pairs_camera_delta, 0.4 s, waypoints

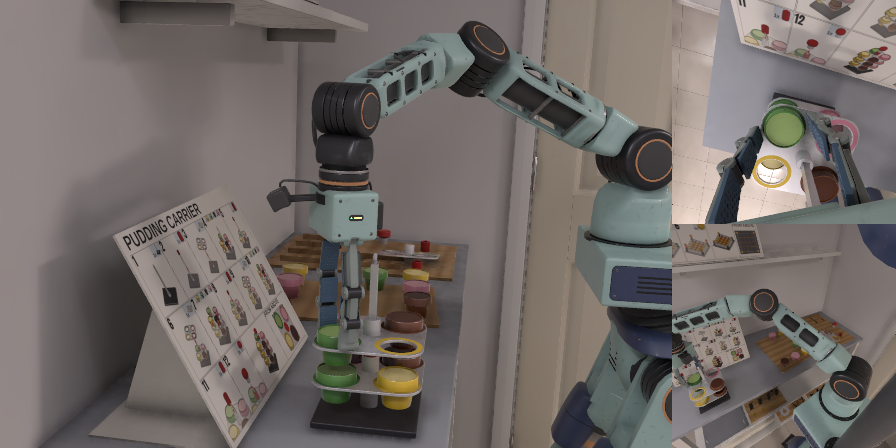R 2 132 1021, -4 98 20, -35 -20 92, 67. Base. Camera 474, 3 -98 -20

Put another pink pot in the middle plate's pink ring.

position x=-1 y=-20 z=+3 rotation rx=-0.1 ry=+0.0 rz=+0.1 grip=+1 | base forward=+0 left=+0 turn_left=+0.0
